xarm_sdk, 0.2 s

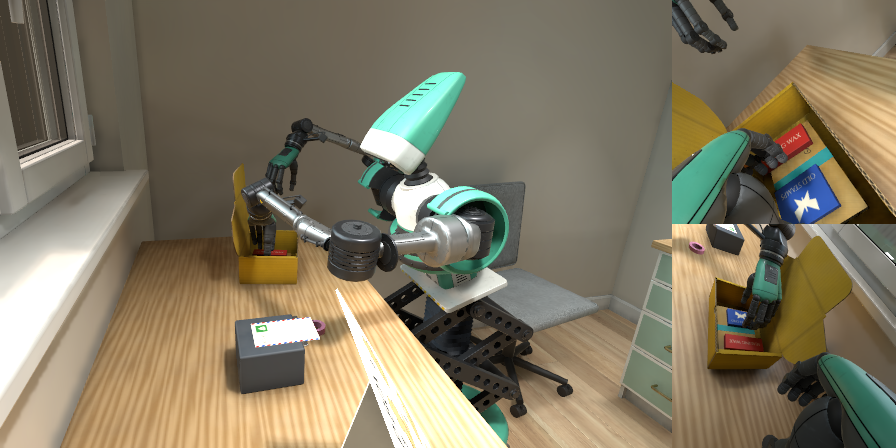R 405 -369 179, -1 0 -100, 77 64 -1, 47, tips 15 16 124, 21 78 125, 4 78 126, -12 78 122, -27 80 110. L 499 -118 61, 0 1 -100, 22 98 1, 71, tips 15 -5 125, 21 -89 125, 4 -92 126, -12 -89 121, -27 -91 108. Base. Camera 654 950 495, -29 -90 -31, -95 30 5
right.set_servo_cartesian([405.1, -369.4, 179.0, -179.5, -0.3, 129.7])
right.set_gripper_position(413)
right.move_thumb(14.8, 16.0, 124.1)
right.move_index(21.1, 77.5, 125.5)
right.move_middle(3.7, 77.9, 125.5)
right.move_ring(-12.3, 78.4, 121.7)
right.move_little(-27.1, 80.0, 109.7)
left.set_servo_cartesian([499.1, -117.9, 60.9, 179.6, -0.3, 167.3])
left.set_gripper_position(627)
left.move_thumb(15.1, -4.7, 124.5)
left.move_index(21.1, -89.1, 125.1)
left.move_middle(3.9, -91.9, 125.6)
left.move_ring(-12.5, -89.2, 121.4)
left.move_little(-27.2, -90.7, 108.5)
base.move(0.0, 0.0, 0.0)

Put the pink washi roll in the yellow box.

right.set_servo_cartesian([405.1, -369.3, 178.9, -179.5, -0.3, 129.7])
right.set_gripper_position(410)
right.move_thumb(14.9, 15.9, 124.1)
right.move_index(21.0, 77.3, 125.5)
right.move_little(-27.1, 80.2, 109.7)
left.set_servo_cartesian([499.3, -118.0, 100.5, 179.5, -0.4, 167.3])
left.set_gripper_position(618)
left.move_thumb(15.2, -4.8, 124.6)
left.move_index(21.2, -89.6, 125.1)
left.move_middle(3.8, -89.4, 125.3)
left.move_ring(-12.4, -88.6, 121.3)
left.move_little(-27.9, -90.0, 108.5)
base.move(0.1, 0.1, 0.0)
